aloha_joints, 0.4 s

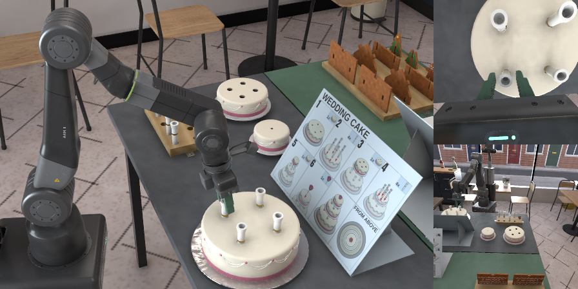R joints -1 20 97 4 53 -19, 495 -45 911, 16 5 -99, 31 -95 0, 38. Torso joints 343. Base. Camera 387 -1152 1913, 6 80 -60, 100 -7 0
[-0.019, 0.352, 1.694, 0.064, 0.933, -0.332, 0.35, 0.343, 0.000, 0.000, 0.000]

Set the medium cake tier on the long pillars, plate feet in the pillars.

[-0.020, 0.286, 1.613, 0.058, 1.079, -0.320, 0.35, 0.343, 0.000, 0.000, 0.000]
